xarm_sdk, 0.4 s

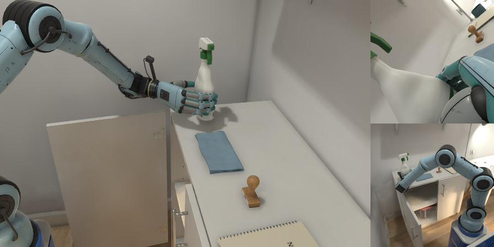R 875 337 465, 99 14 -9, 14 -99 0, 92, tips 17 1 148, 25 111 149, 5 110 149, -15 115 145, -33 116 126. Camera 605 -694 992, 16 84 -53, 98 -18 1
arm.set_servo_cartesian([874.6, 337.0, 465.1, -177.7, -85.0, 5.6])
arm.set_gripper_position(682)
arm.move_thumb(16.6, 1.1, 147.6)
arm.move_index(24.7, 110.6, 148.8)
arm.move_middle(4.7, 110.5, 149.0)
arm.move_ring(-15.1, 114.6, 144.7)
arm.move_little(-32.8, 116.0, 126.0)

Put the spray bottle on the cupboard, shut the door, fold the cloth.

arm.set_servo_cartesian([885.0, 340.7, 449.4, -176.9, -85.1, 5.2])
arm.set_gripper_position(569)
arm.move_thumb(21.1, 48.1, 142.6)
arm.move_index(24.8, 86.5, 149.0)
arm.move_middle(5.1, 97.0, 148.0)
arm.move_ring(-15.1, 106.6, 145.7)
arm.move_little(-33.4, 116.7, 126.0)
